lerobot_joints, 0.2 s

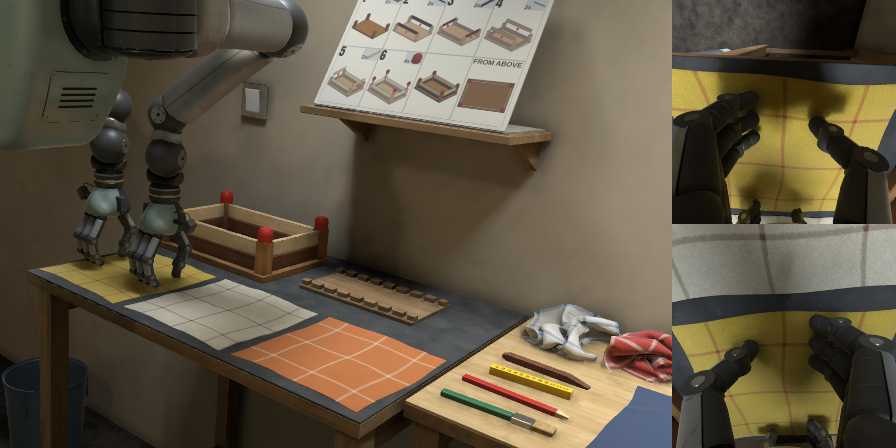R joints 94 -2 -127 101 -52 -3 20, 403 23 27, 0 0 -100, -98 18 0, 50, tips 0 -35 145, 23 33 147, 0 33 147, -23 33 147. L joints 88 38 -122 110 -59 -13 -31, 434 201 24, 1 0 -100, 98 -18 1, 50, tips 0 35 145, 23 -33 147, 0 -33 146, -23 -33 147. Torso joints 792. Base. Camera -612 -873 480, 86 44 -24, 48 -88 9
{"right_j1.pos": 94.2, "right_j2.pos": -1.7, "right_j3.pos": -127.5, "right_j4.pos": 100.6, "right_j5.pos": -52.3, "right_j6.pos": -2.6, "right_j7.pos": 20.3, "right_grip.pos": 40, "right_thumb_x.pos": 0.0, "right_thumb_y.pos": -34.7, "right_thumb_z.pos": 145.2, "right_index_x.pos": 23.0, "right_index_y.pos": 32.8, "right_index_z.pos": 146.5, "right_middle_x.pos": 0.0, "right_middle_y.pos": 32.8, "right_middle_z.pos": 146.5, "right_ring_x.pos": -23.0, "right_ring_y.pos": 32.8, "right_ring_z.pos": 146.5, "left_j1.pos": 88.1, "left_j2.pos": 38.4, "left_j3.pos": -121.5, "left_j4.pos": 110.5, "left_j5.pos": -59.4, "left_j6.pos": -13.1, "left_j7.pos": -31.1, "left_grip.pos": 39, "left_thumb_x.pos": 0.0, "left_thumb_y.pos": 34.5, "left_thumb_z.pos": 144.6, "left_index_x.pos": 23.0, "left_index_y.pos": -32.6, "left_index_z.pos": 146.7, "left_middle_x.pos": 0.0, "left_middle_y.pos": -32.7, "left_middle_z.pos": 146.4, "left_ring_x.pos": -23.0, "left_ring_y.pos": -32.6, "left_ring_z.pos": 146.6, "t1.pos": 791.6, "forward.pos": 0.0, "left.pos": 0.0, "turn_left.pos": 0.0}

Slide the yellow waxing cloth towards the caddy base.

{"right_j1.pos": 93.8, "right_j2.pos": -1.9, "right_j3.pos": -127.7, "right_j4.pos": 100.2, "right_j5.pos": -52.1, "right_j6.pos": -2.8, "right_j7.pos": 20.1, "right_grip.pos": 39, "right_thumb_x.pos": 0.0, "right_thumb_y.pos": -34.6, "right_thumb_z.pos": 145.2, "right_index_x.pos": 23.0, "right_index_y.pos": 32.5, "right_index_z.pos": 147.1, "right_middle_x.pos": 0.0, "right_middle_y.pos": 32.5, "right_middle_z.pos": 147.1, "right_ring_x.pos": -23.0, "right_ring_y.pos": 32.5, "right_ring_z.pos": 147.1, "left_j1.pos": 87.7, "left_j2.pos": 38.2, "left_j3.pos": -121.6, "left_j4.pos": 110.2, "left_j5.pos": -59.1, "left_j6.pos": -13.3, "left_j7.pos": -31.3, "left_grip.pos": 39, "left_thumb_x.pos": 0.0, "left_thumb_y.pos": 35.0, "left_thumb_z.pos": 144.6, "left_index_x.pos": 23.0, "left_index_y.pos": -33.0, "left_index_z.pos": 146.7, "left_middle_x.pos": 0.0, "left_middle_y.pos": -32.7, "left_middle_z.pos": 146.5, "left_ring_x.pos": -23.0, "left_ring_y.pos": -32.9, "left_ring_z.pos": 146.6, "t1.pos": 791.6, "forward.pos": 0.0, "left.pos": 0.1, "turn_left.pos": 0.0}
